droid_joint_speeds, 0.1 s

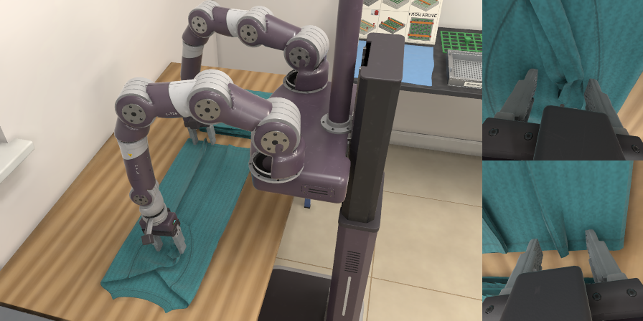R joints 10 75 3 88 1 23 -101, 433 -253 28, -16 3 -99, 99 1 -16, 60. L joints 10 61 23 95 0 10 -100, 360 243 32, -16 -3 -99, -99 1 16, 65. Torso joints 823. Base. Camera -123 1018 1090, 24 -73 -65, -96 -28 -4

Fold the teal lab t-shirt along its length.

[0.02, -0.08, 0.08, 0.16, -0.01, -0.15, -0.02, 0.37, 0.04, -0.08, 0.11, 0.16, -0.03, -0.19, -0.01, 0.31, 0.000, 0.000, 0.000, 0.00]
